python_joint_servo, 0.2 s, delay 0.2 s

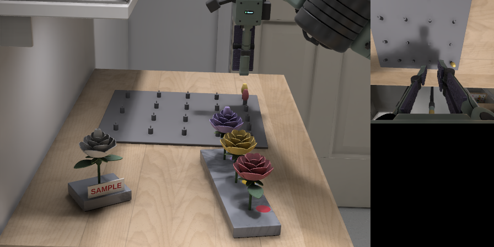R joints -44 113 69 116 61 97 -79, 586 -137 958, 0 0 -100, 1 -100 0, 24. Torso joints 574. Base. Camera 702 1134 1327, 0 -93 -37, -100 -1 3
arm.servo_j([-0.768, 1.965, 1.210, 2.029, 1.056, 1.697, -1.381])
arm.gripper.move(0.024)
torso.move(0.574)
base.move(0.000, 0.000, 0.000)

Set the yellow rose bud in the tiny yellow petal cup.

arm.servo_j([-0.583, 1.959, 1.301, 2.019, 1.102, 1.628, -1.479])
